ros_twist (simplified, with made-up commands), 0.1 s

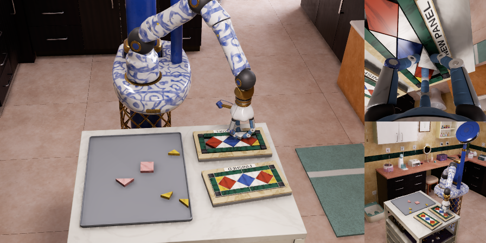R 382 370 864, -1 0 -100, -55 84 1, 25, tips 0 -20 146, 17 10 147, -18 10 146. Base. Camera 1767 33 2001, -79 6 -61, 7 100 1

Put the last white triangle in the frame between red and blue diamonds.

twist: {linear: {x: 0.000, y: 0.000, z: 0.000}, angular: {x: 0.00, y: 0.00, z: 0.00}}
gripper: {position: 0.010}
thumb: {thumb_x: 0.000, thumb_y: -0.020, thumb_z: 0.001}
index: {index_x: 0.022, index_y: 0.001, index_z: 0.004}
middle: {middle_x: -0.018, middle_y: 0.007, middle_z: 0.003}
cmd_vel: {linear: {x: 0.000, y: 0.000}, angular: {z: 0.00}}
